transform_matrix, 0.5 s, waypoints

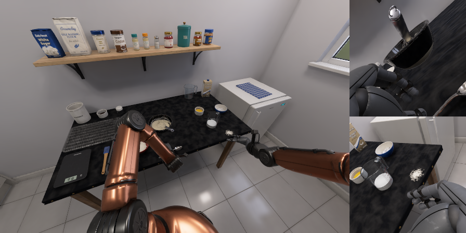R 562 -89 239, 25 87 -43, 80 -44 -41, 81, tips 13 -10 103, 18 89 104, 3 90 105, -11 90 102. L 456 264 51, 35 20 -92, -55 -75 -37, 17, tips 13 -24 104, 20 -54 105, 5 -55 105, -9 -34 55. Camera 57 35 760, 68 31 -66, 41 -91 0
right matrix: 0.547 0.798 0.252 0.562 0.242 -0.439 0.865 -0.089 0.801 -0.413 -0.433 0.239; gripper: 0.081; thumb: 0.013 -0.010 0.103; index: 0.018 0.089 0.104; middle: 0.003 0.090 0.105; ring: -0.011 0.090 0.102
left matrix: 0.758 -0.552 0.348 0.456 -0.635 -0.748 0.196 0.264 0.152 -0.369 -0.917 0.051; gripper: 0.017; thumb: 0.013 -0.024 0.104; index: 0.020 -0.054 0.105; middle: 0.005 -0.055 0.105; ring: -0.009 -0.034 0.055

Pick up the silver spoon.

right matrix: 0.548 0.798 0.253 0.562 0.242 -0.440 0.865 -0.089 0.801 -0.413 -0.433 0.239
left matrix: 0.762 -0.543 0.353 0.455 -0.629 -0.751 0.202 0.263 0.155 -0.376 -0.914 0.015; gripper: 0.018
